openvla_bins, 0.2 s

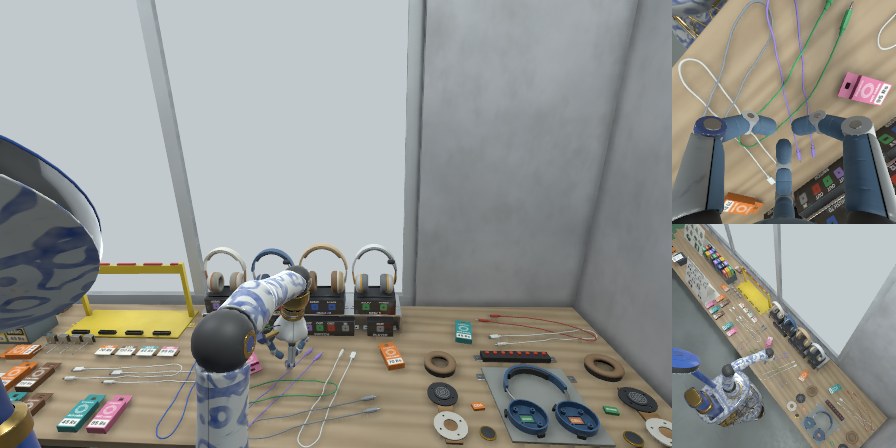R -133 369 958, -14 92 37, -24 -39 89, 20, tips 0 -18 133, 16 9 132, -16 9 132. Base. Camera 784, -4 -94 -33

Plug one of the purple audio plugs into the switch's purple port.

129 127 141 133 172 151 36 128 128 128 128 128 128 128 128 128 128 128 128
